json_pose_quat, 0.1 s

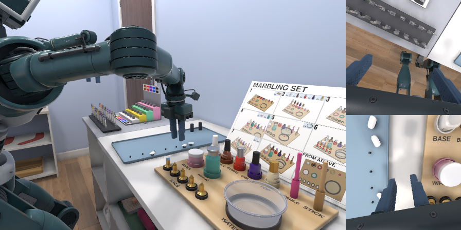R 453 -344 85, 7 0 -100, 5 -100 0, 26. L 393 223 263, 0 0 -100, 0 -100 0, 110. Base. Camera -37 -863 335, 65 72 -23, 74 -67 -1
{"right": {"position": [0.453, -0.344, 0.085], "rotation": [0.001, -0.999, -0.023, -0.037], "gripper": 0.026}, "left": {"position": [0.393, 0.223, 0.263], "rotation": [0.000, -1.000, -0.001, 0.000], "gripper": 0.110}, "base": [0.000, 0.000, 0.000]}

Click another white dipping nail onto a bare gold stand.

{"right": {"position": [0.502, -0.315, 0.074], "rotation": [0.006, -0.994, -0.086, -0.060]}}
